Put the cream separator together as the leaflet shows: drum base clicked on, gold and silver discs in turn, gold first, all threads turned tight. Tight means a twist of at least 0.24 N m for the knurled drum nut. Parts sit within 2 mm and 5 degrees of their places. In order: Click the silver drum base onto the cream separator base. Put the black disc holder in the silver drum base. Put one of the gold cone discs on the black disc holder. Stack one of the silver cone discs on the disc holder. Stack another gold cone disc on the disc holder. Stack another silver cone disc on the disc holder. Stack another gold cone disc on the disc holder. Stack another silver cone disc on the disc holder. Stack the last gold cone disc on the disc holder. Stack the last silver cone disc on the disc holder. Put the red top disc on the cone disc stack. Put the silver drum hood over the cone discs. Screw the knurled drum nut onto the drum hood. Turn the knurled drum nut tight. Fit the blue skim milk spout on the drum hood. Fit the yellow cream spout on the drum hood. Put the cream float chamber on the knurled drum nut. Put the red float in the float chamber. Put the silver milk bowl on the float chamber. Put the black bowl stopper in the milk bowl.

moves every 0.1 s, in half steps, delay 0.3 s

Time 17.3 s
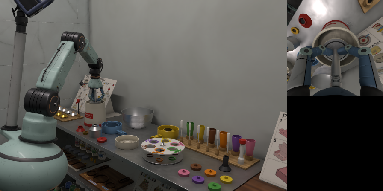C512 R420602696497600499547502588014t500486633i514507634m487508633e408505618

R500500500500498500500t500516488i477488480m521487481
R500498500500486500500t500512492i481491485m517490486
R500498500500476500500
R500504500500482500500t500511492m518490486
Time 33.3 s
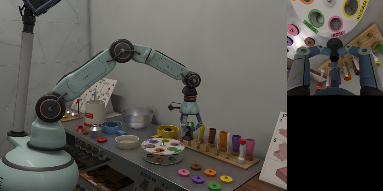C512 R552608572500600500554500584018t500481631i515506631m485506631e471514559

B498536500
B498537500
B497539500
B497539501
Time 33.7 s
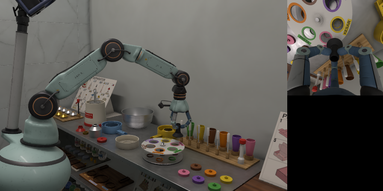C512 R540608582500600500554500584018t500481631i515506631m485506631e459514569

B497539501
Ri493495495 B497538500
B497538500
B497538500
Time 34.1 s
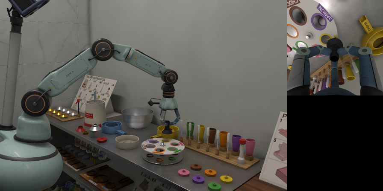C512 R527608594500600500554500584018t500481631i515506631m485506631e447514581

B497537500
B497535500
B498534500
B498533500
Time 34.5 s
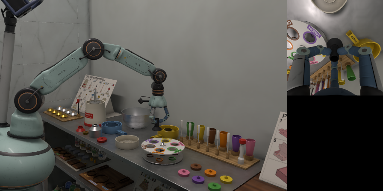C512 R515608605500600500554500584018t500481631i515506631m485506631e434514592

B498531500
B498529500
B498527500
B498524500
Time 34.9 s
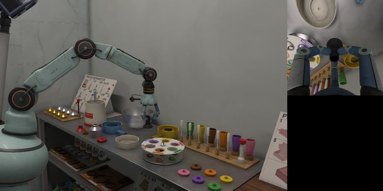C512 R504608616500600500554500584018t500481631i515506631m485506631e423514602

B498522500
B498519500
B499516500
B499513500
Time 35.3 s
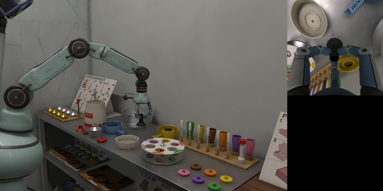C512 R495608623500600500554500584018t500481631i515506631m485506631e415514609

B499510500
B500507500
hold
B500501500
